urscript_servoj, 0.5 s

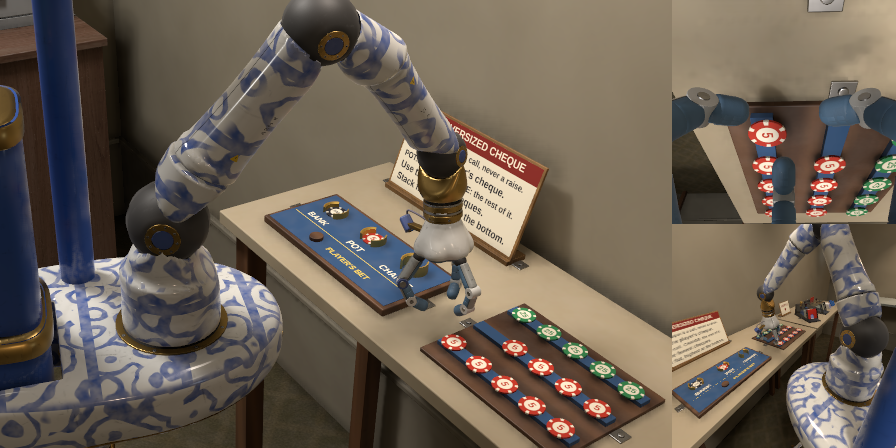R joints 17 29 26 116 -37 41 47, 485 -17 45, 6 -18 -98, 97 -21 10, 52, tips 0 -34 135, 29 17 135, -29 17 135. Torso joints 531. Base. Camera -102 -1145 912, 29 82 -50, 95 -30 5
servoj([0.3015, 0.5120, 0.4499, 2.0181, -0.6421, 0.7161, 0.8219])
rq_move(162)
set_thumb([0.000, -0.034, 0.135])
set_index([0.029, 0.017, 0.135])
set_middle([-0.029, 0.017, 0.135])
set_torso([0.531])
set_base([0.000, 0.000, 0.0000])

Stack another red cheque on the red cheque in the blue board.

servoj([0.4023, 0.5581, 0.3921, 2.0019, -0.6698, 0.6637, 0.7316])
set_index([0.030, 0.017, 0.135])
set_base([0.000, 0.000, 0.0001])
